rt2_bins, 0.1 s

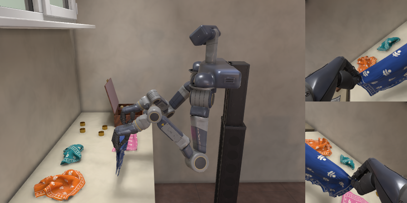R 508 70 1014, 31 4 -95, 94 15 31, 0, tips 16 34 123, 21 46 124, 5 44 124, -12 47 122, -27 49 109. L 469 335 1014, 31 6 -95, -94 -15 -31, 0, tips 14 -40 124, 22 -45 124, 5 -48 126, -13 -47 122, -28 -49 110. Base. Camera 165 1309 1542, 13 -95 -29, -99 -14 0

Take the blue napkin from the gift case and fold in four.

0 143 130 130 129 125 128 255 128 128 128 128 128 128 128 128 128 128 128 128 128 128 128 143 130 130 129 125 128 255 128 128 128 128 128 128 128 128 128 128 128 128 128 128 128 128 128 128
